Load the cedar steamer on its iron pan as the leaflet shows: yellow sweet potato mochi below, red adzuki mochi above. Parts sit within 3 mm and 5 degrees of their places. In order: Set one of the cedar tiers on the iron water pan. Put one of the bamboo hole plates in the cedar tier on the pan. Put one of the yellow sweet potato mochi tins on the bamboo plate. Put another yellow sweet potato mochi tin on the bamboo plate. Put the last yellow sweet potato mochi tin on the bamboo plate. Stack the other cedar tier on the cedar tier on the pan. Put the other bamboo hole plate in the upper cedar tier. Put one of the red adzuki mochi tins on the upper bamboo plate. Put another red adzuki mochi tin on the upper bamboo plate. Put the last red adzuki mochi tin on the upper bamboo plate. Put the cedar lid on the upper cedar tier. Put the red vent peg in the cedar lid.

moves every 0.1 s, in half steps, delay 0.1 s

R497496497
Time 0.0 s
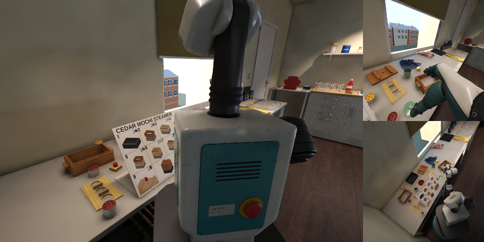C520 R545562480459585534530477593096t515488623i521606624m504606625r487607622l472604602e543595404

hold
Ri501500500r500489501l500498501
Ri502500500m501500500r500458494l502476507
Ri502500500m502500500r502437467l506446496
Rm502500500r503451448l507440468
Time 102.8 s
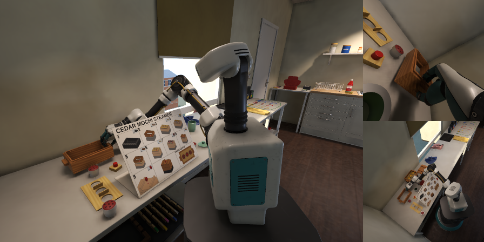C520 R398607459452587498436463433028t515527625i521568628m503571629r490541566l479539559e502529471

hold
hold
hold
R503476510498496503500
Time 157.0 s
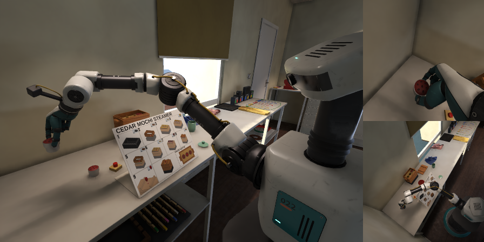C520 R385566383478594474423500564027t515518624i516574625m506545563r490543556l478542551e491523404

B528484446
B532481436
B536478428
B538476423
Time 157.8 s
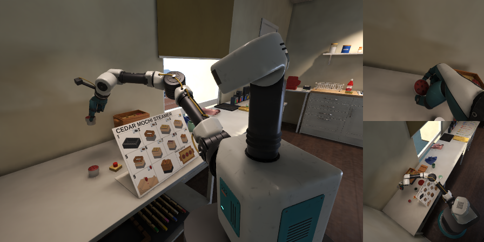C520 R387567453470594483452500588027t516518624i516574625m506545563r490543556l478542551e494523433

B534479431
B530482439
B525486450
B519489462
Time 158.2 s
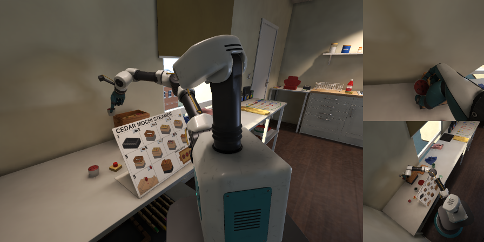C520 R399566489467594490470500595027t516518624i516574625m506545563r490543556l478542551e501523448

B513492474
B506496488
hold
hold
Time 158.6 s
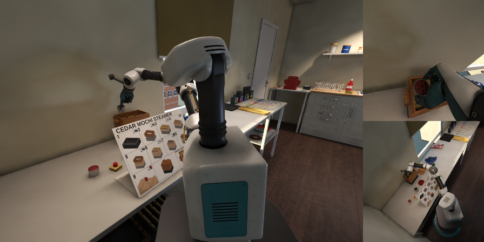C520 R406566503467594492478500598027t516518624i516574625m506545563r490543556l478542551e504523454

hold
hold
hold
hold
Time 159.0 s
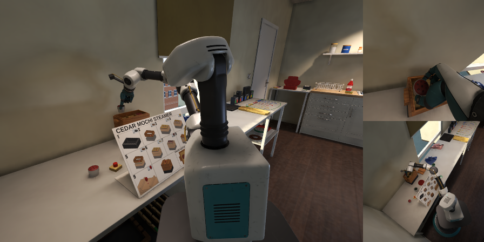C520 R406566502467594492478500598027t516518624i516574625m506545563r490543556l478542551e504523454

hold
hold
hold
hold
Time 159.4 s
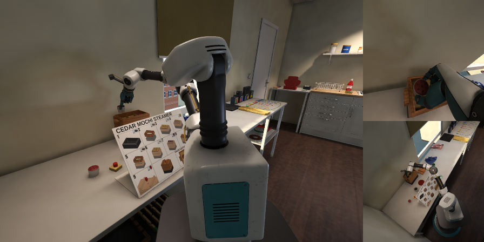C520 R406566502467594492478500598027t516518624i516574625m506545563r490543556l478542551e504523454

hold
R507504510498494499500
R510512520497490498500
R512524524495490496500
R508530516497492498500
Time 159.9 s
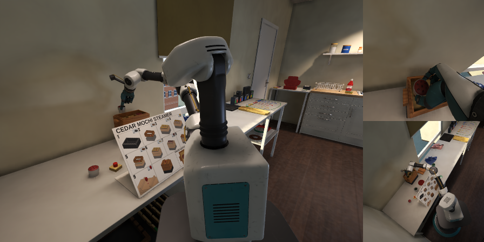C520 R407568504468594490475501597027t516518624i516574625m506545563r490543556l478542551e504525455

R505522506
hold
hold
hold
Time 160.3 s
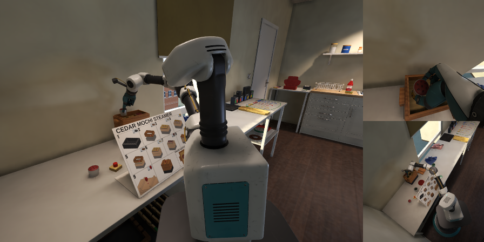C520 R407573506469594488472503596027t516518624i516574625m506545563r490543556l478542551e504528456

hold
hold
R504496498
R505496496
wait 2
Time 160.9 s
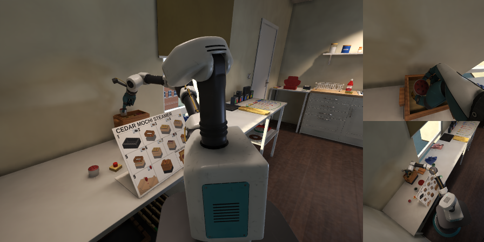C520 R408572506469594488472503596027t516518624i516574625m506545563r490543556l478542551e504528456

hold
R502510497
R502524497499500502500
R502532497
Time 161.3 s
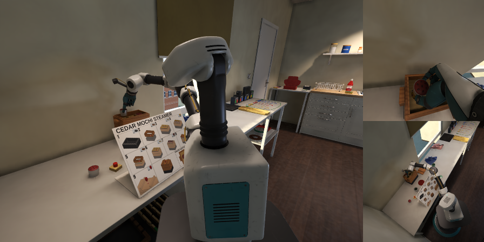C520 R408574506469594488472503596027t516518624i516574625m506545563r490543556l478542551e504528457

R502528497
R502520497
R504514495
R502510497
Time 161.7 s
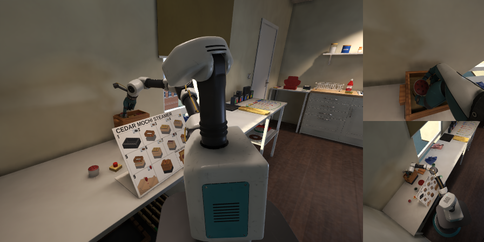C520 R408580506469594487472503596027t516518624i516574625m506545563r490543556l478542551e505531458

R502508497
R502510497
R504512498
R504516498
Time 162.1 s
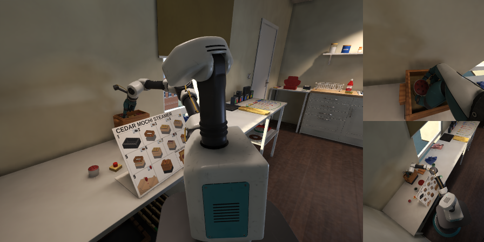C520 R408582506469594487472503596027t516518624i516574625m506545563r490543556l478542551e505532459

R504516498
R502514497
R502510497
R502504497
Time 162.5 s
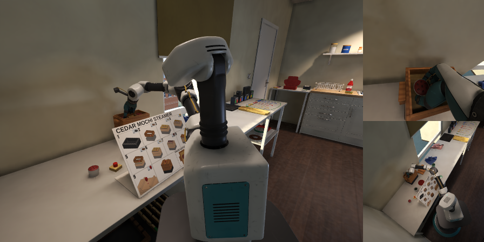C520 R408586506469594487472503596027t516518624i516574625m506545563r490543556l478542551e505533459

hold
hold
Rt500507499i500494499
Rt500499500i500499500
Rt500498500i500502500
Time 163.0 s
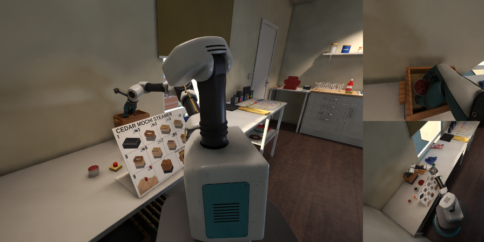C520 R408587506469594487472503596027t516518624i515574625m506545563r490543556l478542551e505534459

Rt500496500i500504500
Rt500490500i500511500m500499503r500499502l500499501
Rt500485500i500517500m500500506r500496503l501497503
Ri500515500m500500506r500498506l501498505
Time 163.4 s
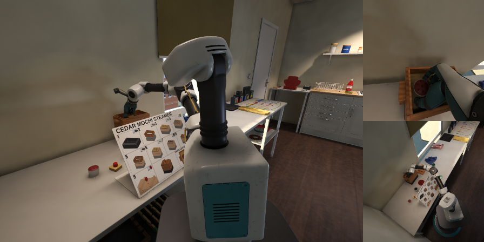C520 R408587506469594487472503596038t515510624i515582625m506544565r490542557l478541551e505534459

Ri500511500m500500506r500499504
Rt500498500i500502500m500499505r500500503l500500502
Rr500500502l500500502
Ri500497500m500500502r500500502
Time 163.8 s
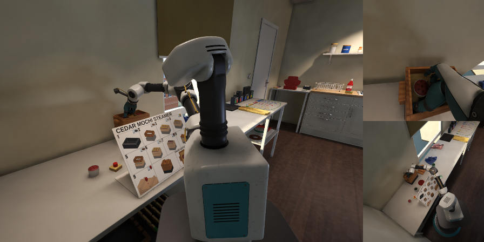C520 R408587506469594487472503596054t515500624i515595625m506543573r490540562l478539556e505534459

Rr500500502
Rr500500502l500500502
Rr500500502
R504482495r500500502
R504458495500502500500l501500501
R502440487497512500500
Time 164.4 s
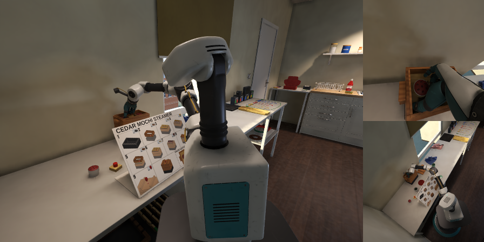C520 R408585506469594487472503596053t515500624i515593625m506544574r490540566l478539559e505534459

R505440474494524501500
R504452461490536500500
R505464456488540499500
R504472458488542499500
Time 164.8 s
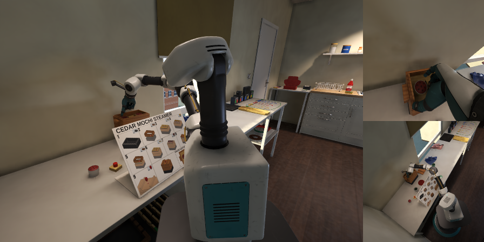C520 R408576502466593489488508599052t515501624i515593625m506544574r490540566l479539559e504527456

R504478458487542500500
R505478459487542500500
R505476459487544500500
R505476459488544499500
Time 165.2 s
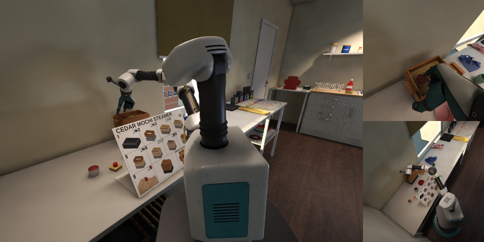C520 R408572494464593491515516598052t515501624i515593625m506544574r490540566l479539559e499520451

R502478457487542500500
R503482455487542500500
R503486455487542500500
R503490455486542499500
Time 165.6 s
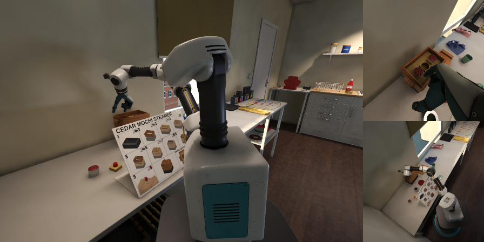C520 R408569487461592494542523588052t515501624i515593625m506544574r490540566l479539559e494515445

R501492456486540499500
R501494456486540499500
R499498454486542499500
R500502453484542498500
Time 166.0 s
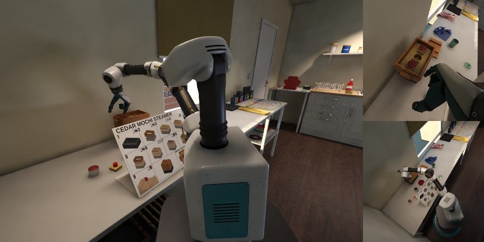C520 R408568479460592496564530571052t515501624i515593625m506544574r490540566l479539559e488512440

R499504452484542498500
R499508452484540498500
R499510452484540501500
R497512453484540501500
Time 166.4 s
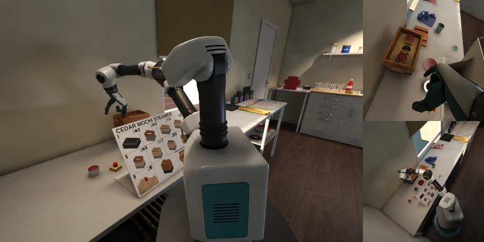C520 R407569470460592498580536548052t515501624i515593625m506544574r490540566l479539559e483512437

R497514453483542500500
R499512462486534499500
R499506477
hold
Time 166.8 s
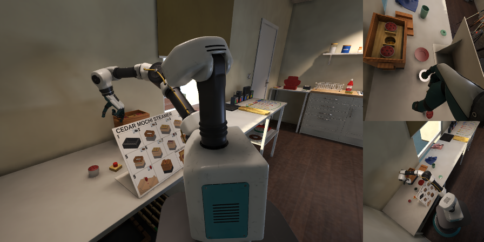C520 R406573463460592499589539523052t515501624i515593625m506544574r490540566l479539559e479514435

R502496497500500500500
hold
R502498494500502500500
R500506480493514500500
R499514464488530499500
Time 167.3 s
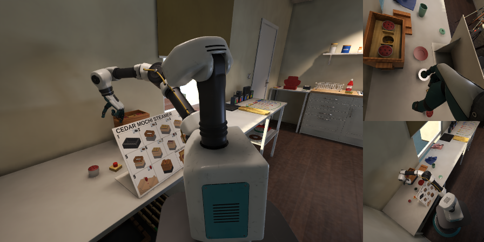C520 R406573462460592499589539522052t515501624i515593625m506544574r490540566l479539559e478514435

R496520455484540498500
R496522452483542500500
R496524452483540500500
R497524453483540500500
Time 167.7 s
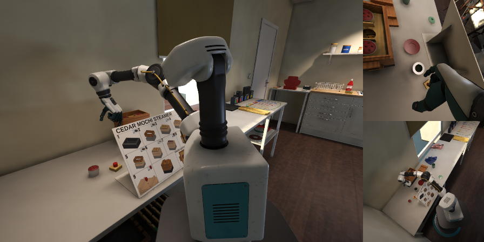C520 R405577455461592500592539498052t515501624i515593625m506544574r490540566l479539559e476516434

R496524455483540500500
R495524454482542501500
R493524455483542500500
R495524456483540500500
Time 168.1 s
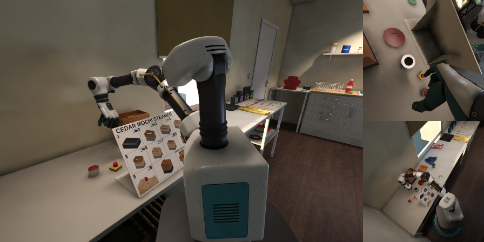C520 R404582447461592500588537470052t515501624i515593625m506544574r490540566l479539559e475517435

R495524456484540501500
R495524456484540501500
R495522456484542501500
R494522458484542501500
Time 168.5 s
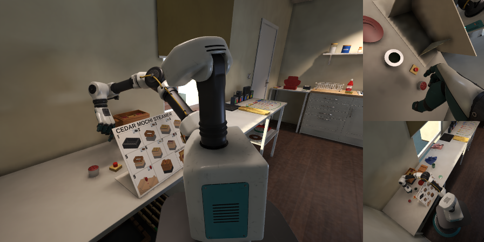C520 R402587439461592501576532444052t515501624i515593625m506544574r490540566l479539559e475519437

R494524461484542501500
R493524462484542501500
R495524464484542501500
R493522465486542499500
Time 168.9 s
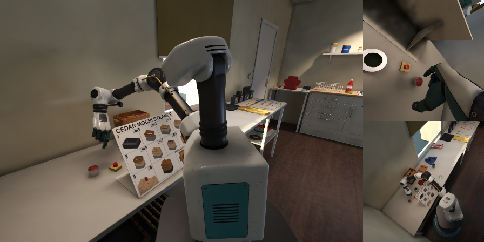C520 R401592432462592502557526422052t515501624i515593625m506544574r490540566l479539559e477520439

R493522465486540499500
R492520467486540499500
R494520468484542501500
R494520468484542501500
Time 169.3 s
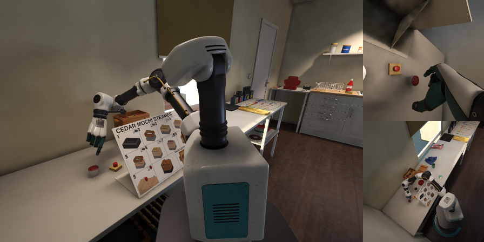C520 R399597426464593504535517408052t515501624i515593625m506544574r490540566l479539559e478521441

R494522468484542501500
R492522467487542500500
R494524468487542500500
R494528468487538500500
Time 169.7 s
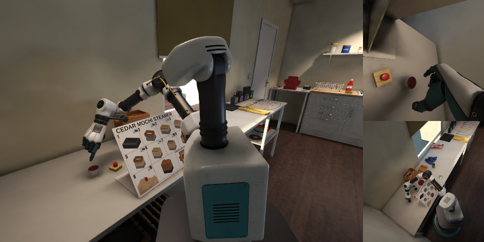C520 R397602420465594505507508401052t515501624i515593625m506544574r490540566l479539559e481522444

R496536475490530500500
R498542483493520500500
R499530492
R501512496499504502500
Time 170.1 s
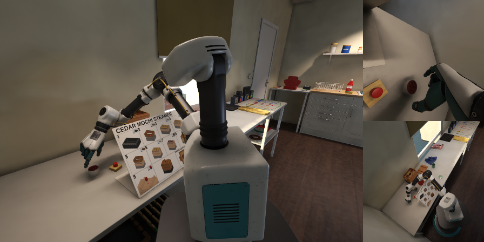C520 R396609416467594506487501401052t515501624i515593625m506544574r490540566l479539559e481524445

hold
hold
hold
R502512497t500505500i500495500
